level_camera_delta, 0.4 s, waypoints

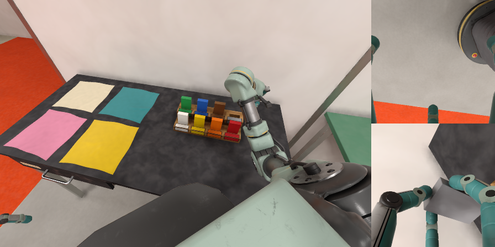R 324 451 563, 63 61 48, -76 61 21, 36, tips 0 -10 147, 31 15 149, -31 15 149. L -501 497 52, 0 100 0, 88 0 48, 142, tips 0 82 147, 71 -41 147, -71 -41 147. Base. Head -28 49. Camera 1449, 0 75 66, 100 0 0

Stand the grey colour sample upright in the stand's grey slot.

R463497492502455457485t500500500i489498498m510497498 L500500500 B500500500
